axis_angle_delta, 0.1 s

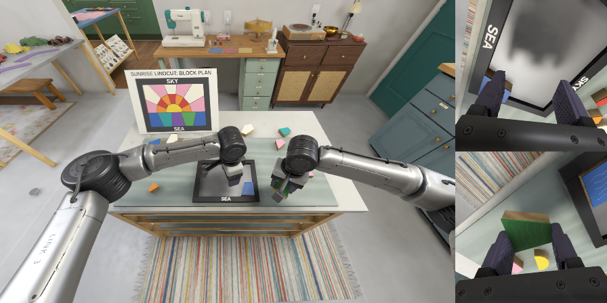R 472 -191 835, 0 0 -100, 42 91 0, 52. L 519 -10 823, 0 0 -100, 95 32 0, 67. Base. Head 0 52. Camera 235 0 1317, 62 0 -78, 0 -100 0

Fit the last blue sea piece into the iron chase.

right position: 0.4 5.4 -0.1; rotation: 0.00 0.00 1.00 9.5; gripper: 4.6
left position: 2.3 4.4 0.0; rotation: 0.00 0.00 1.00 8.5
base: 0.0 0.0 0.0
